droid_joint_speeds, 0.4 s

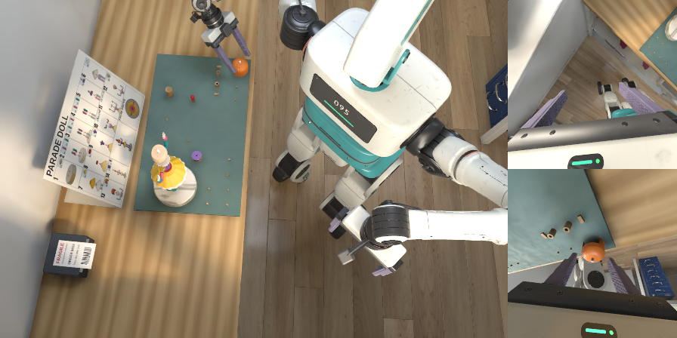R joints 95 131 -125 104 -73 84 48, 66 -460 69, -10 57 -82, -98 -18 0, 76. L joints -18 133 42 113 -47 88 -135, 357 258 403, 0 0 -100, 0 -100 0, 128. Torso joints 392. Base. Camera 663 206 1436, -24 -23 -94, -73 69 2

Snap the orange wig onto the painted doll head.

[0.08, -0.05, -0.17, -0.09, -0.03, -0.09, -0.04, 0.72, 0.00, 0.00, 0.00, 0.00, 0.00, 0.00, 0.00, 0.00, 0.000, 0.000, 0.000, 0.000]
